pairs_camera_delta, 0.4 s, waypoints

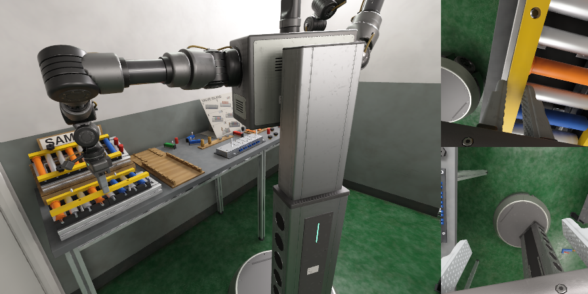R 436 -354 1063, 7 92 38, 92 9 -39, 110. L -422 150 801, 7 92 38, -69 -23 69, 19. Base. Camera 525, -7 -92 -38

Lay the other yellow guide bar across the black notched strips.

R: position x=+0 y=+0 z=+0 | L: position x=+0 y=+14 z=+6 rotation rx=-0.3 ry=-0.1 rz=+0.4 grip=-19 | base forward=+0 left=+0 turn_left=+0.0
